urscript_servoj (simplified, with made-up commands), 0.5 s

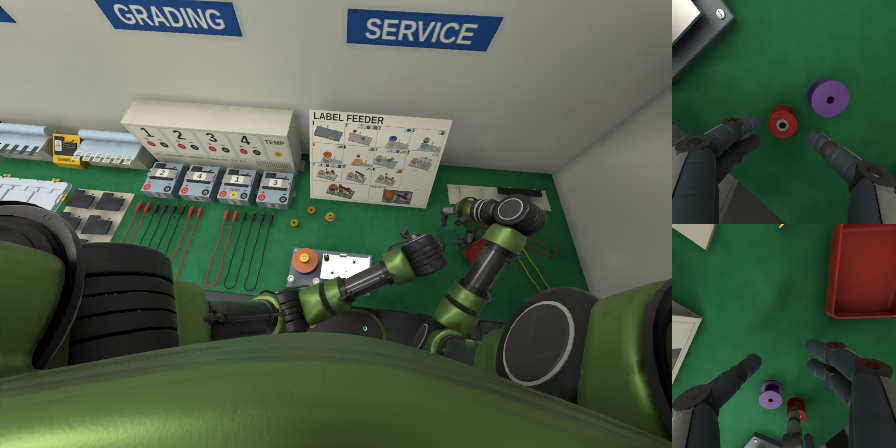R joints 27 -4 125 37 -99 127, 427 -322 85, 0 1 -100, -77 -63 0, 46, tips 0 -32 145, 12 31 147, -12 31 147. L joints -64 10 104 -14 -76 -160, 324 -211 57, 0 1 -100, 74 -67 -1, 47, tips 0 33 145, 12 -31 147, -12 -31 147. Torso joints 602. Base. Camera 93 3 785, 42 4 -91, 10 -100 0
right: servoj([0.4647, -0.0695, 2.1750, 0.6428, -1.7365, 2.2252])
right: rq_move(162)
right: set_thumb([0.000, -0.032, 0.145])
right: set_index([0.012, 0.031, 0.147])
right: set_middle([-0.012, 0.031, 0.147])
left: servoj([-1.1114, 0.1686, 1.8089, -0.2475, -1.3295, -2.7851])
left: rq_move(161)
left: set_thumb([0.000, 0.033, 0.145])
left: set_index([0.012, -0.031, 0.147])
left: set_middle([-0.012, -0.031, 0.147])
set_torso([0.602])
set_base([0.000, 0.000, 0.0000])

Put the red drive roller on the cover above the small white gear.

right: servoj([0.4595, -0.0720, 2.1782, 0.6345, -1.7340, 2.2249])
right: set_index([0.012, 0.030, 0.147])
right: set_middle([-0.012, 0.030, 0.147])
left: servoj([-1.1124, 0.1612, 1.8057, -0.2475, -1.3110, -2.7844])
set_base([0.000, 0.000, -0.0002])
